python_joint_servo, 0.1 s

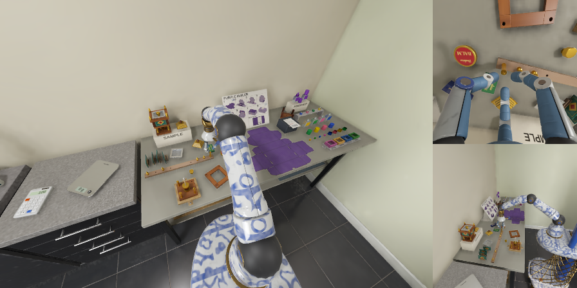R joints 2 51 2 69 -1 61 -80, 641 -3 97, -1 1 -100, 17 98 1, 25, tips 0 -20 146, 18 10 146, -18 11 146. Torso joints 581. Base. Camera 19 129 759, 68 -19 -70, -27 -96 0
arm.servo_j([0.028, 0.884, 0.034, 1.206, -0.018, 1.060, -1.393])
arm.gripper.move(0.025)
arm.move_thumb(0.000, -0.020, 0.146)
arm.move_index(0.018, 0.010, 0.146)
arm.move_middle(-0.018, 0.011, 0.146)
torso.move(0.581)
base.move(0.000, 0.000, 0.000)

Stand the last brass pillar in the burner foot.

arm.servo_j([0.028, 0.900, 0.033, 1.213, -0.021, 1.031, -1.391])
arm.move_thumb(0.000, -0.021, 0.146)
arm.move_index(0.017, 0.011, 0.146)
